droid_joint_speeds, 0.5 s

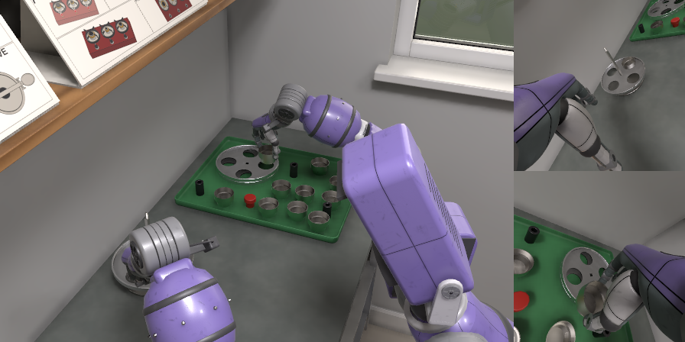R joints 126 100 -68 91 60 -89 34, 364 -671 142, -11 -9 -99, 60 -80 1, 33, tips 15 13 124, 15 77 125, 6 45 63, -10 42 56. L joints 126 5 -46 69 74 -94 -1, 580 -74 226, 1 0 -100, -50 86 0, 66, tips 15 9 124, 15 -101 125, 6 -44 74, -10 -40 66. Torso joints 304. Base. Camera 406 614 952, -1 -82 -57, -100 1 0

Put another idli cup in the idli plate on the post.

[0.00, -0.44, 0.19, 0.15, -0.07, -0.36, 0.24, 0.82, 0.000, 0.000, 0.000, 0.000, 0.000, 0.000, 0.000, 0.000, 0.000, 0.000, 0.000, 0.000, 0.00, 0.00, 0.00, 0.00, 0.00, 0.00, 0.00, 0.31, 0.000, 0.000, 0.000, 0.000, 0.000, 0.000, 0.000, 0.000, 0.000, 0.000, 0.000, 0.000, 0.000, 0.000, 0.000, 0.000]
